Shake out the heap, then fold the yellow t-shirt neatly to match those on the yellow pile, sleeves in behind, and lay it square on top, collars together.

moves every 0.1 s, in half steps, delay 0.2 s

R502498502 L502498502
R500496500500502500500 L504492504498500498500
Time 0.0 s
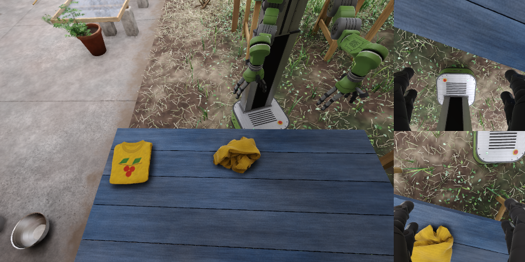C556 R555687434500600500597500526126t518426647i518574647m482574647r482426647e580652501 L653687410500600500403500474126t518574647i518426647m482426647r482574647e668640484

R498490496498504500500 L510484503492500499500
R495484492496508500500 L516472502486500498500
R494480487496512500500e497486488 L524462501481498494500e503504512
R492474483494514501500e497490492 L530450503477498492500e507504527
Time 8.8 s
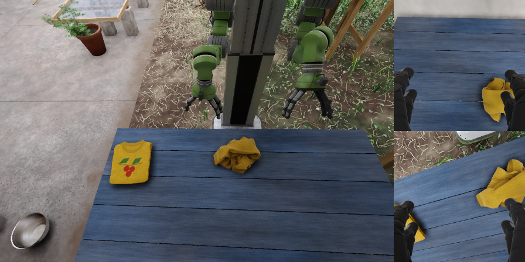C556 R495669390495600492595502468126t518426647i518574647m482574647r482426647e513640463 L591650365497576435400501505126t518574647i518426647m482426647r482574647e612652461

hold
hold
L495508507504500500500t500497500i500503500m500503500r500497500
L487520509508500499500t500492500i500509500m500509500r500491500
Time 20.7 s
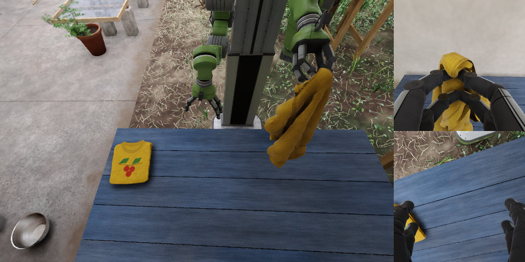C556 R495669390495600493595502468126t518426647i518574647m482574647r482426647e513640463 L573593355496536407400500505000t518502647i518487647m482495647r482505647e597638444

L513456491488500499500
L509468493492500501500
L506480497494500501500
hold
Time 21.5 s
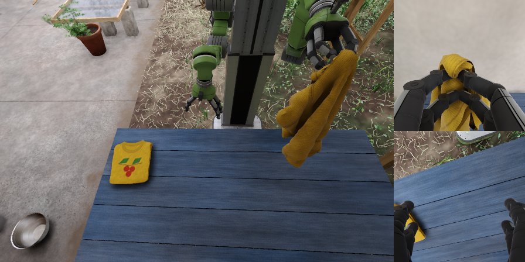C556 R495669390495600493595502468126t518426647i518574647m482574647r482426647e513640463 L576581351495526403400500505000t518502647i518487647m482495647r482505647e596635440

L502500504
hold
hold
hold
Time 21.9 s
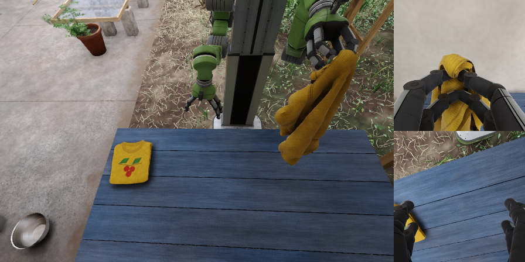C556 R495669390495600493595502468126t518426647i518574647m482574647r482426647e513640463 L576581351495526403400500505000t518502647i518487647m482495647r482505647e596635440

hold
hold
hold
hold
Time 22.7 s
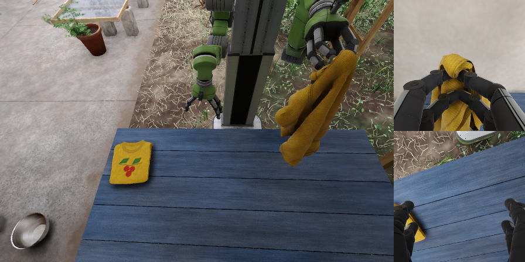C556 R495669390495600493595502468126t518426647i518574647m482574647r482426647e513640463 L576581351495526403400500505000t518502647i518487647m482495647r482505647e596635440

hold
hold
hold
hold
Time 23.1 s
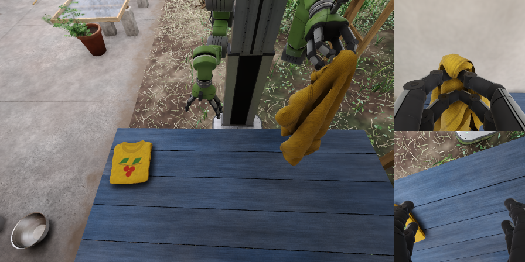C556 R495669390495600493595502468126t518426647i518574647m482574647r482426647e513640463 L576581351495526403400500505000t518502647i518487647m482495647r482505647e596635440

hold
hold
hold
hold
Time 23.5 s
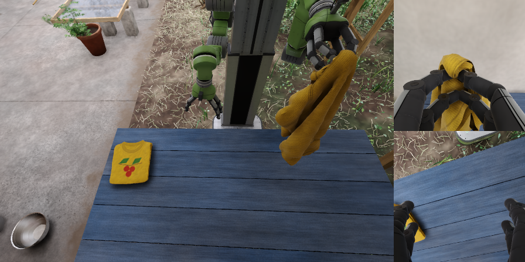C556 R495669390495600493595502468126t518426647i518574647m482574647r482426647e513640463 L576581351495526403400500505000t518502647i518487647m482495647r482505647e596635440

hold
hold
hold
hold
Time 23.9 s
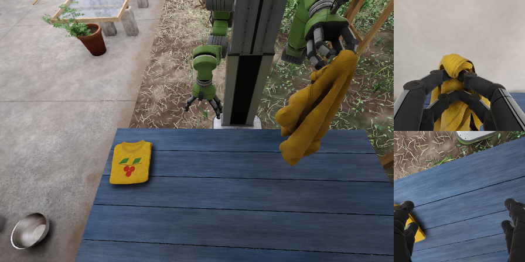C556 R495669390495600493595502468126t518426647i518574647m482574647r482426647e513640463 L576581351495526403400500505000t518502647i518487647m482495647r482505647e596635440

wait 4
R500498504498496500500
R502496504494492499500
R505496506492486497500
R505496508489480495500
R505494508485478494500
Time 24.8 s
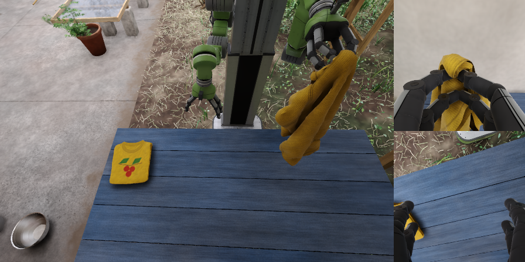C556 R495668390496599489596501472126t518426647i518574647m482574647r482426647e513642464 L576581351495526403400500505000t518502647i518487647m482495647r482505647e596635440

R505494508483476494500
R505494508483474494500
R505494508483472494500
R507494505483472494500
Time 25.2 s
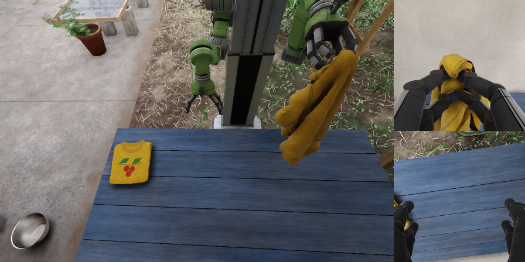C556 R496667391504598478599494490126t518426647i518574647m482574647r482426647e514647468 L576581352495526403400500505000t518502647i518487647m482495647r482505647e596635440

R507494505483474494500
R505494508483474494500
R505494508483474494500
R505494506483474494500
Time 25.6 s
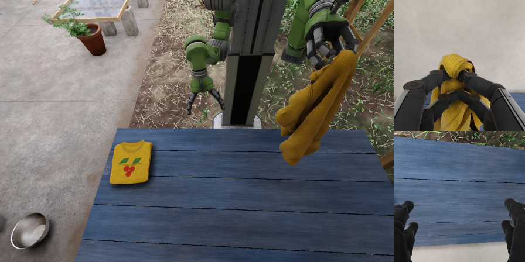C556 R498666392514594467599490512126t518426647i518574647m482574647r482426647e514651471 L576581351495526403400500505000t518502647i518487647m482495647r482505647e596635440

R505494506483474494500
R505496508483474494500
R507494507483474494500
R507494505485474492500
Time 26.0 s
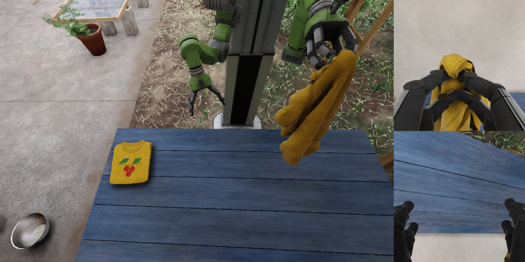C556 R499665393525588460594488533126t518426647i518574647m482574647r482426647e515654473 L576581351495526403400500505000t518502647i518487647m482495647r482505647e596635440

R505494506485472492500
R505496508483472494500
R505496506483474494500
R505496506483474494500
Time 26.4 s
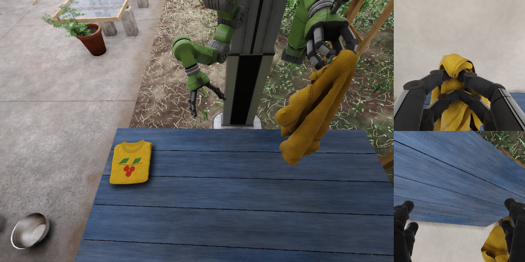C556 R500664394539581456584489554126t518426647i518574647m482574647r482426647e515654474 L576581351495526403400500505000t518502647i518487647m482495647r482505647e596635440

R507494505483474494500
R507494505483474494500
R505494506483474494500
R505494506485476494500e489500493
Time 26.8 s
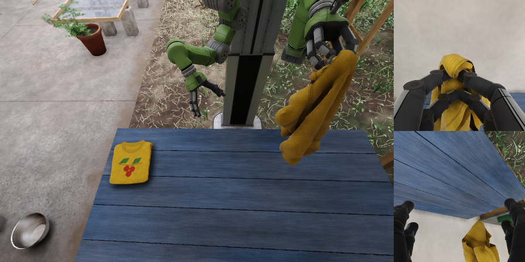C556 R502663394552573455571493570126t518426647i518574647m482574647r482426647e514654473 L576581351495526403400500505000t518502647i518487647m482495647r482505647e596635440

R505494506487480495500
R504496504490484497500
R502498504494490497500
R502498504
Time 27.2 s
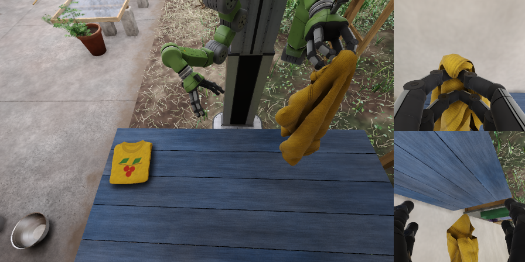C556 R503661395562566458557499582126t518426647i518574647m482574647r482426647e512653471 L576581351495526403400500505000t518502647i518487647m482495647r482505647e596635440

R502498504498498500500
R502498502
hold
hold
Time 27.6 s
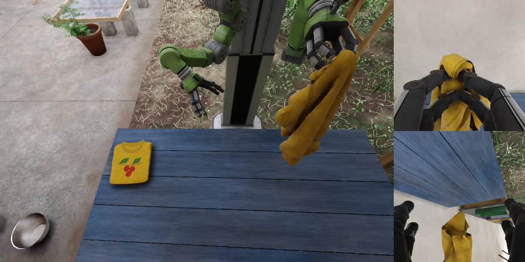C556 R503661395564564458554500584126t518426647i518574647m482574647r482426647e512653471 L576581351495526403400500505000t518502647i518487647m482495647r482505647e596635440

R500500502
R500502500500500504500
R498506498499498508500
R496510496495496513500
R493514493494494517500
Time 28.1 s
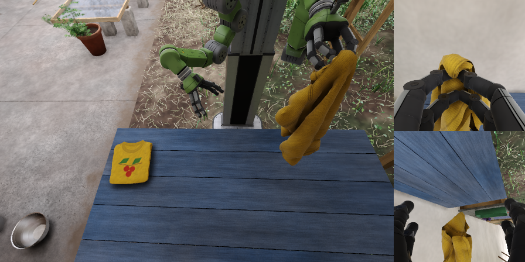C556 R502662395563566459554502584126t518426647i518574647m482574647r482426647e512653471 L576581351495526403400500505000t518502647i518487647m482495647r482505647e596635440

R491516489492492521500
R488518485491492525500
R484518482491492529500
R481518478490490533500e502498496
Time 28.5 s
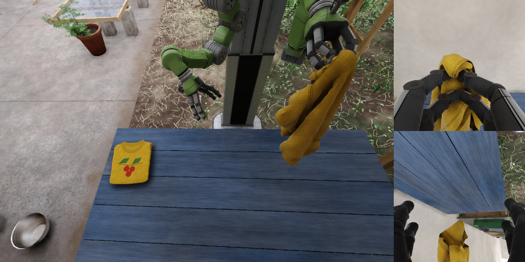C556 R500666392554573458548515587126t518426647i518574647m482574647r482426647e512654470 L576581351495526403400500505000t518502647i518487647m482495647r482505647e596635440

R479516472486488536500e502498498
R476512468482486540500e502502498
R474508463481486544500e502502498
R473502457479486547500
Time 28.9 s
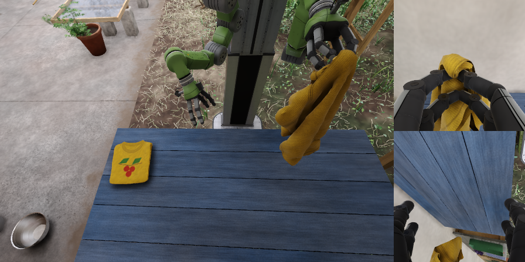C556 R494671385537581455532535588126t518426647i518574647m482574647r482426647e512654469 L576582351495526403400500505000t518502647i518487647m482495647r482505647e596635440

R472496449477484549500
R472486443473482551500
R475474438472482553500e503504494
R479462434470482556500e506500495
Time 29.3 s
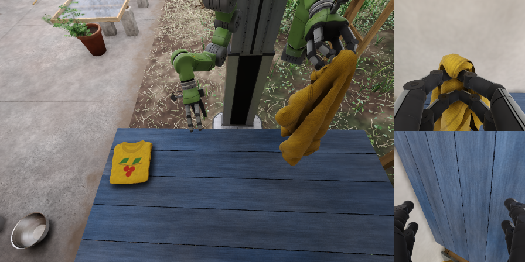C556 R487670373514582444504556583126t518426647i518574647m482574647r482426647e512656467 L576581351495526403400500505000t518502647i518487647m482495647r482505647e596635440

R482450428466482558500e505502493
R488442425464482558500e505504493
R492432424462484558500e503504492
R496424424460486557500e503504488
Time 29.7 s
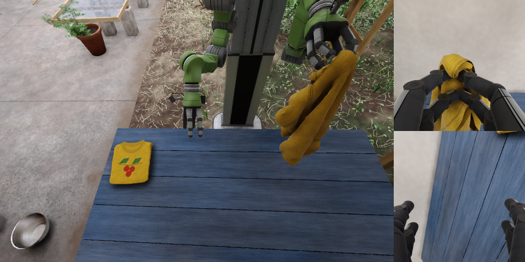C556 R482660357490567427466567566126t518426647i518574647m482574647r482426647e512656465 L576581352495526403400500505000t518502647i518487647m482495647r482505647e596635440

R500420424460488557500
R502416427460488557500
R506416429460490555500e501504476
R511416434460492555500e501498476
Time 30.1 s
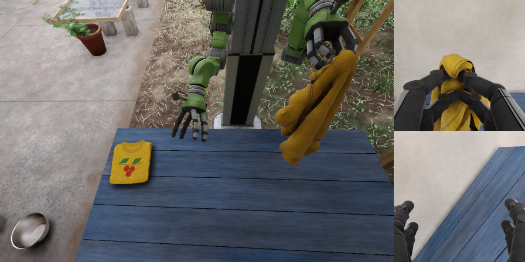C556 R481642339476536410432560542126t518426647i518574647m482574647r482426647e513657461 L576581351495526403400500505000t518502647i518487647m482495647r482505647e596635439

R516412440458494557500e501498474
R522412447458494557500
R531410456458494559500
R536412466459496563500
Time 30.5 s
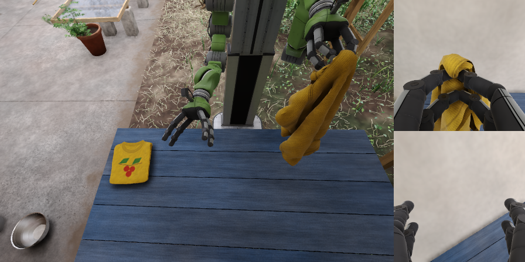C556 R484622325474497404410536523126t518426647i518574647m482574647r482426647e513656454 L576581351495526403400500505000t518502647i518487647m482495647r482505647e596635440

R544412475457500565500e498494464
R549416487457502565500
R554422498457504567500e496490462
R555428506457508569500e494490460
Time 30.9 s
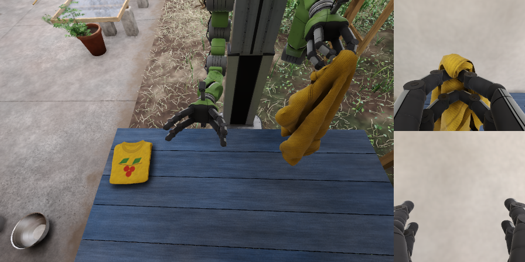C556 R493601319486458411402495518126t518426647i518574647m482574647r482426647e512655446 L576581351495526403400500505000t518502647i518487647m482495647r482505647e596635440

R554436514455510567500e491488459
R555446520455512567500e490484461
R555458522455514567500e487482459
R553470524455512565500e485482457
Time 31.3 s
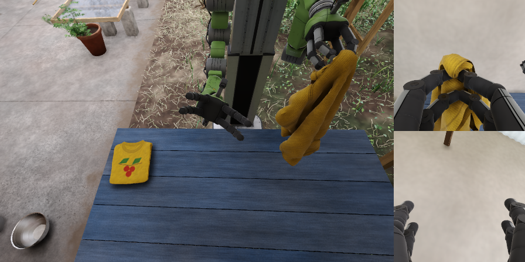C556 R506587321509430430417455534126t518426647i518574647m482574647r482426647e511653439 L576581351495526403400500505000t518502647i518487647m482495647r482505647e596635440

R551484527455512563500e481482460
R549496527455512563500
R547510527456512561500
R545520525458510559500
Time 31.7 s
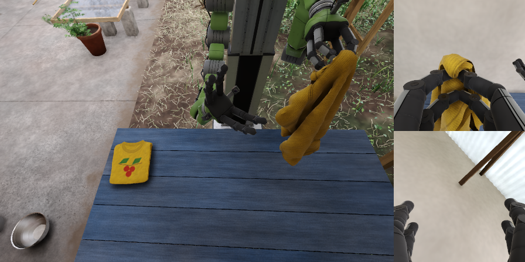C556 R518583327540421453449438560126t518426647i518574647m482574647r482426647e508649430 L576581351495526403400500505000t518502647i518487647m482495647r482505647e596635440

R539530524460508557500
R534538520462506555500e478474464
R528544519462506553500e478470468
R524550517463504550500e479472472
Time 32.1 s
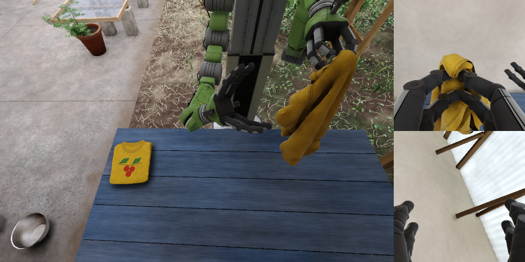C556 R528590332569433472480445581126t518426647i518574647m482574647r482426647e503646424 L576581351495526403400500505000t518502647i518487647m482495647r482505647e596635440

R518554518467502548500e479476474
R512554517469500544500
R507554513470498541500
R501554512472498539500
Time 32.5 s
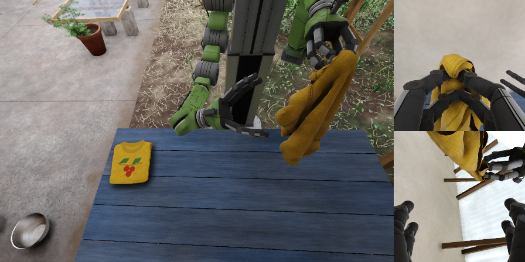C556 R532602336588456484499465593126t518426647i518574647m482574647r482426647e499641419 L576581351495526403400500505000t518502647i518487647m482495647r482505647e596635440

R497550512476496535500
R495548511477496531500
R493542509481496528500
R493538509483496526500
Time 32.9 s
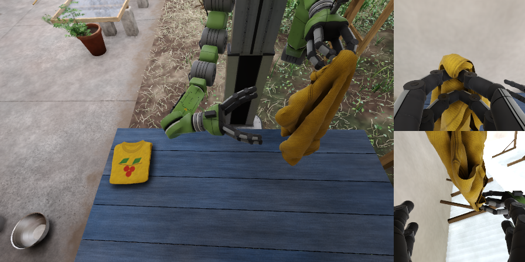C556 R532615338597478493504484599126t518426647i518574647m482574647r482426647e496638415 L576581351495526403400500505000t518502647i518487647m482495647r482505647e596635440

R493532507484496522500
R493528507488496517500
R493522507490498515500
R494516505493498513500
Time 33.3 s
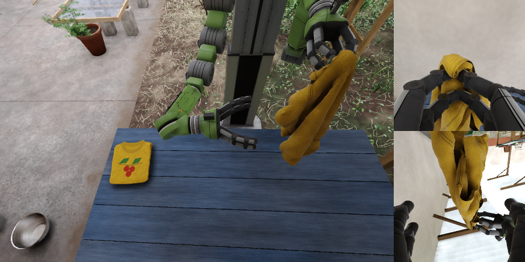C556 R530623339600493497502496600126t518426647i518574647m482574647r482426647e494635413 L576581351495526403400500505000t518502647i518487647m482495647r482505647e596635440

R496510504495498509500
hold
hold
R502498504
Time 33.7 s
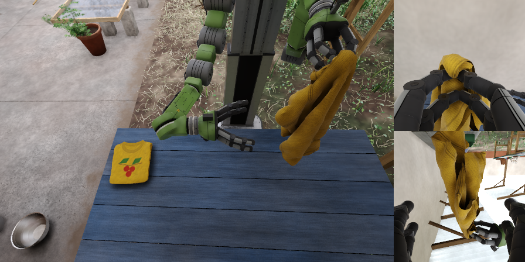C556 R528626339600500498502500600126t518426647i518574647m482574647r482426647e493634413 L576581351495526403400500505000t518502647i518487647m482495647r482505647e596635440

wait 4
R506502503500500498500t500503500i500497500m500497500r500503500
R510506503499500494500t500509500i500491500m500491500r500509500
R512506503499500494500t500512500i500488500m500488500r500512500
R513506505499500494500t500511500i500489500m500489500r500511500
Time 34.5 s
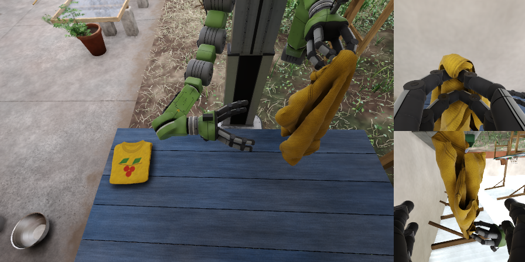C556 R529627339600499498502500600126t518428647i518572647m482572647r482428647e493635413 L576581351495526403400500505000t518502647i518487647m482495647r482505647e596635440

R513506505499500492500t500508500i500489500m500489500r500511500
R512506503499500492500t500506500i500489500m500489500r500511500
R512506503501500494500t500505500i500489500m500489500r500511500
R510506503501500494500t500505500i500489500m500489500r500511500
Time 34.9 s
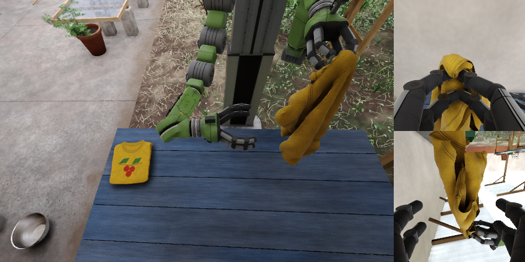C556 R531628339600493498502500600100t518441647i518558647m482558647r482442647e495637413 L576581351495526403400500505000t518502647i518487647m482495647r482505647e596635440

R510506503499500494500t500507500i500489500m500489500r500511500
R510506503499500494500t500508500i500489500m500489500r500511500
R513508505499500492500t500509500i500489500m500489500r500511500
R513508505499500492500t500509500i500488500m500488500r500512500
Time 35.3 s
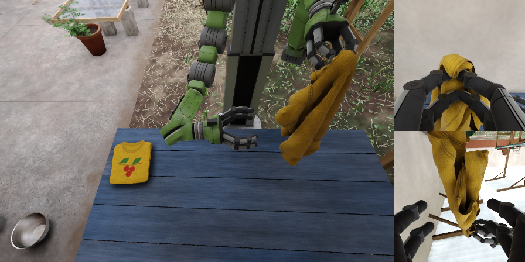C556 R533630339599488499501500600080t518448647i518545647m482545647r482455647e496639414 L576581351495526403400500505000t518502647i518487647m482495647r482505647e596635440

R512506503499500494500t500509500i500488500m500488500r500512500
R512504503499500494500t500508500i500495500m500495500r500505500
R510506503499500494500t500511500i500495500m500495500r500505500
R510506503501500494500t500512500
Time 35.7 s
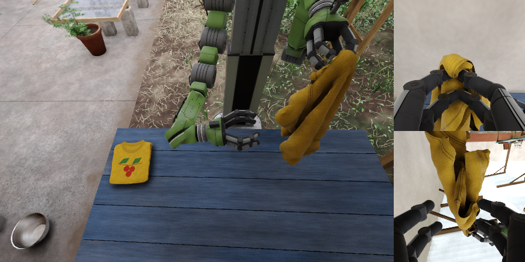C556 R535632339599483499501500600056t518459647i518532647m482532647r482468647e497641414 L576581351495526403400500505000t518502647i518487647m482495647r482505647e596635440

R510506503501500492500t500506498i500487497m500487497r500513497
R513506505499500492500t500502500i500498500m500498500r500502500
R512506503499500494500t500502500
R510506503499500494500
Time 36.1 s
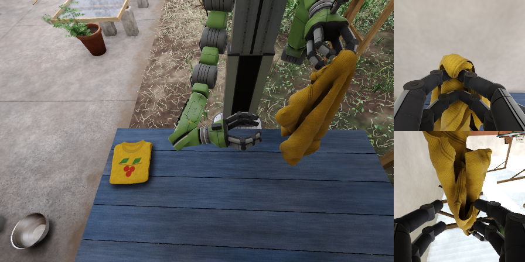C556 R537633339597477499501500600038t518470646i518525646m482525646r482475646e498642415 L576581351495526403400500505000t518502647i518487647m482495647r482505647e596635440

R510506503499500494500
R512506503499500494500i500501500m500501500r500499500
R512506503499500494500
R511506505501500494500
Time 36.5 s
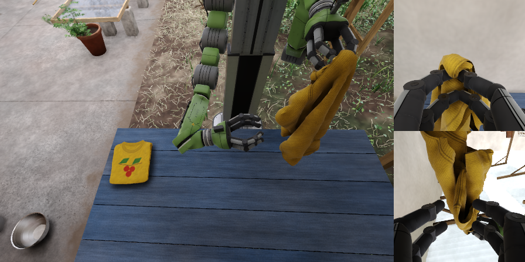C556 R539635339596473499501500600039t518472647i518527647m482527647r482473647e500643414 L576581351495526403400500505000t518502647i518487647m482495647r482505647e596635440

R511502505
R514496502500500498500
R518492502
R523490504
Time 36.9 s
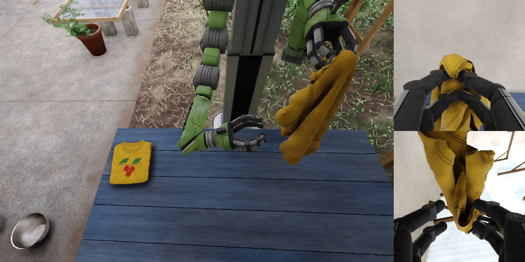C556 R542636339595469499501500600039t518472647i518527647m482527647r482473647e501644415 L576581351495526403400500505000t518502647i518487647m482495647r482505647e596635440

R528490503
R532488502e514498500
R532488502e516498502
R532488502e514500502
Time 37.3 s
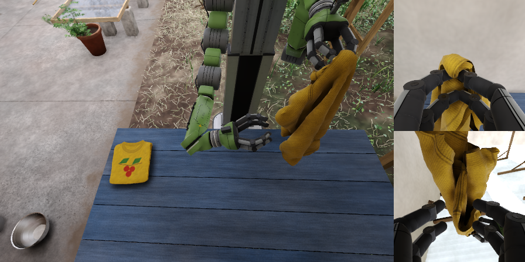C556 R547634339595469499501500600039t518472647i518527647m482527647r482473647e504644416 L576581351495526403400500505000t518502647i518487647m482495647r482505647e596635440

R533490504
R532488502
R530488503
R530488503
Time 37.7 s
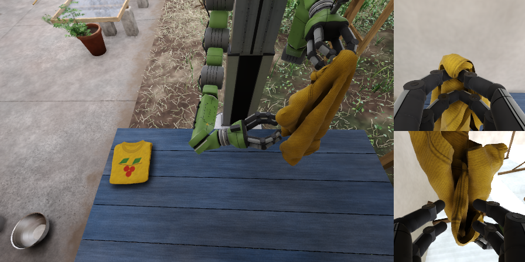C556 R554632339595469499501500600039t518472647i518528647m482528647r482473647e507645416 L576581351495526403400500505000t518502647i518487647m482495647r482505647e596635440

R528490503
R527490503
R521492504
R512494503
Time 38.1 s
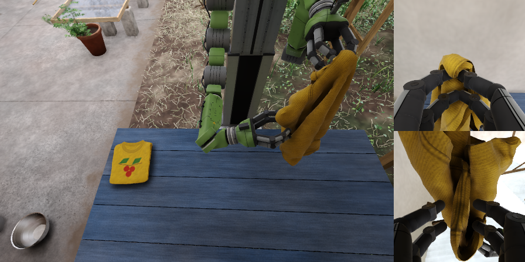C556 R560630339595469499501500600039t518472647i518528647m482528647r482473647e510646417 L576581351495526403400500505000t518502647i518487647m482495647r482505647e596635440

hold
hold
hold
hold
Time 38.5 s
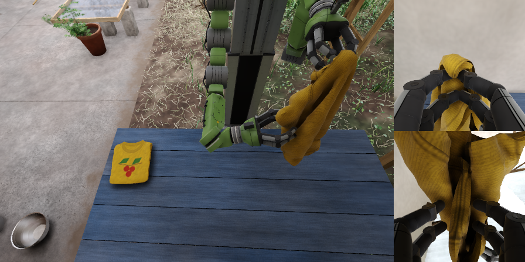C556 R562629339595469499501500600039t518472647i518528647m482528647r482473647e511646417 L576581351495526403400500505000t518502647i518487647m482495647r482505647e596635440

hold
hold
R500498502
hold
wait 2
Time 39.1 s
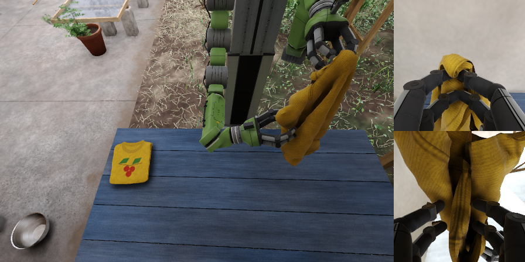C556 R562629339595469499501500600039t518472647i518528647m482528647r482473647e510646417 L576581351495526403400500505000t518502647i518487647m482495647r482505647e596635440

Rt500505500i500494500m500494500r500506500
hold
Rt500505500
Rt500505500i500494500m500494500r500506500
Rt500505500i500494500m500494500r500506500
Rt500505500i500494500m500494500r500506500
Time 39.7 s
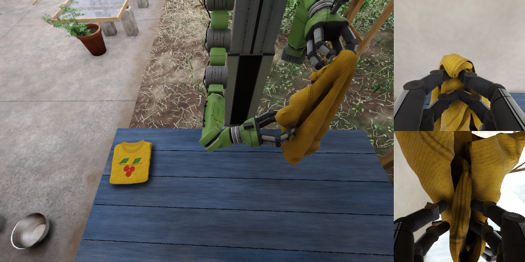C556 R562629339595469499501500600028t518478647i518522647m482522647r482478647e510646417 L576581351495526403400500505000t518502647i518487647m482495647r482505647e596635440

Rt500505500i500494500m500494500r500506500
Rt500505500i500494500m500494500r500506500
Rt500505500i500494500m500494500r500506500
Rt500505500i500494500m500494500r500506500
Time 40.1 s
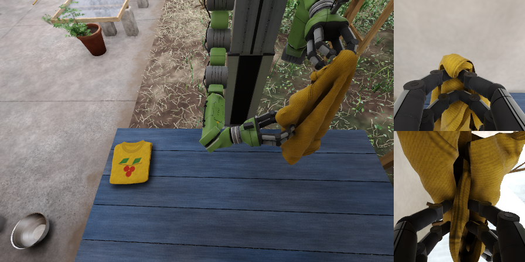C556 R562629339595469499501500600015t518484647i518515647m482515647r482485647e510646417 L576581351495526403400500505000t518502647i518487647m482495647r482505647e596635440

Rt500505500i500494500m500494500r500506500
Rt500505500i500494500m500494500r500506500
Rt500505500i500494499m500494499r500506499
Rt500505500i500493499m500493499r500507499
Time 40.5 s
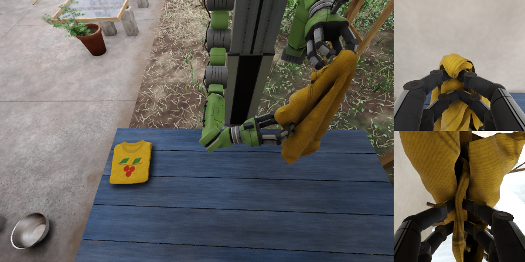C556 R562629339595469499501500600003t518490647i518509647m482509647r482491647e510646417 L576581351495526403400500505000t518502647i518487647m482495647r482505647e596635440

Rt500506500i500492499m500492499r500508499
Rt500507499m500494499r500506499
Rt500509496i500487494m500487494r500513494
Rt500521489i500471484m500471484r500529484
